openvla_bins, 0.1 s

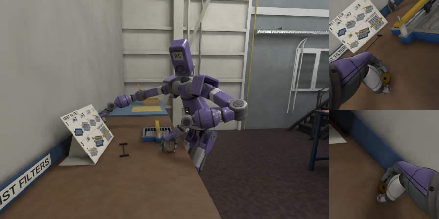R -580 162 1496, 1 98 20, -94 7 -34, 38, tips 15 20 125, 24 74 126, 6 72 126, -10 40 66. L 31 253 1031, 0 98 20, 99 3 -17, 39, tips 15 -20 125, 24 -73 126, 6 -74 125, -10 -40 66. Base. Camera 465, 0 -98 -19

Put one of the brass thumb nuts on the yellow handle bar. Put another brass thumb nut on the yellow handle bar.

128 128 128 128 128 128 78 128 128 128 128 126 128 128 127 128 128 128 128 128 128 128 128 128 128 80 128 128 128 128 129 127 128 130 128 128 128 128 128 128 128
